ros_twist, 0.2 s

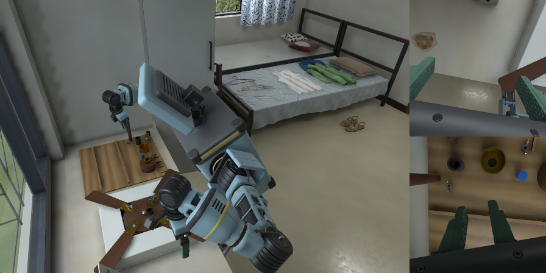R 354 -486 182, -22 -7 -97, -33 95 1, 29. L 333 400 305, 0 0 -100, 0 -100 0, 110. Base. Camera 479 947 1089, -32 -75 -58, -92 39 0

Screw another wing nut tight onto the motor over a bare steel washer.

right_twist: {linear: {x: -0.041, y: -0.241, z: 0.007}, angular: {x: -0.03, y: 0.09, z: 0.46}}
right_gripper: {position: 0.029}
left_twist: {linear: {x: 0.000, y: 0.000, z: 0.000}, angular: {x: 0.00, y: 0.00, z: 0.00}}
left_gripper: {position: 0.110}
cmd_vel: {linear: {x: 0.000, y: 0.000}, angular: {z: 0.00}}
